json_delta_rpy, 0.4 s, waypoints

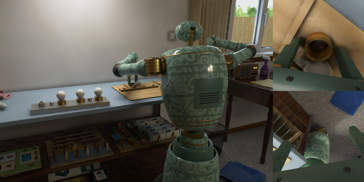R 459 -369 171, 0 1 -100, -33 -94 -1, 110. L 621 233 34, 0 -1 -100, 50 -87 1, 69. Base. Camera -1203 734 522, 92 -27 -28, -28 -96 1

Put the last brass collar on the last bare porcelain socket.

{"left": {"position": {"x": 0.4, "y": 0.1, "z": 0.5}, "rotation": {"roll": 0.0, "pitch": 0.1, "yaw": 0.0}, "grip": 0.13}}
